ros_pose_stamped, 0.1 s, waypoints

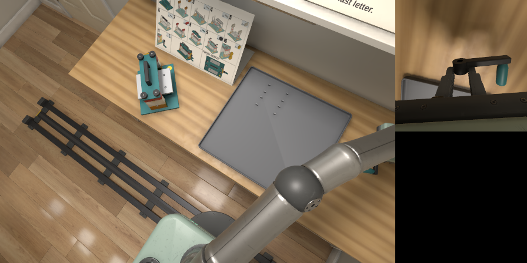R 675 -267 84, 0 0 -100, -93 -36 0, 23. Base. Camera 269 25 958, 17 27 -95, 54 -83 -14
pose: {position: {x: 0.6746, y: -0.2668, z: 0.0836}, orientation: {x: 0.824, y: -0.567, z: 0.001, w: 0.003}}
gripper: {position: 0.0230}
base: {forward: 0.0000, left: 0.0000, turn_left: 0.000}

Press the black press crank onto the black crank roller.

pose: {position: {x: 0.6737, y: -0.2668, z: 0.1213}, orientation: {x: 0.823, y: -0.568, z: -0.001, w: 0.003}}
gripper: {position: 0.0110}
base: {forward: 0.0000, left: 0.0005, turn_left: 0.000}
